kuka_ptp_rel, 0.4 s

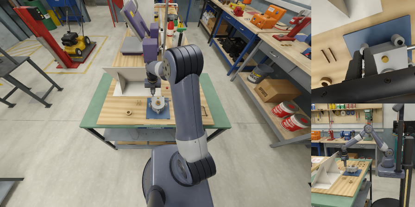R joints -20 44 75 0 61 20, 542 174 121, -1 0 -100, -1 -100 0, 8. Torso joints 539. Base. Head 0 54. Camera 14 154 714, 58 0 -81, 0 -100 0

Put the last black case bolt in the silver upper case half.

PTP_REL {A1 0.05, A2 0.13, A3 0.33, A4 0.00, A5 -0.46, A6 -0.05}
GRIP(0.0)
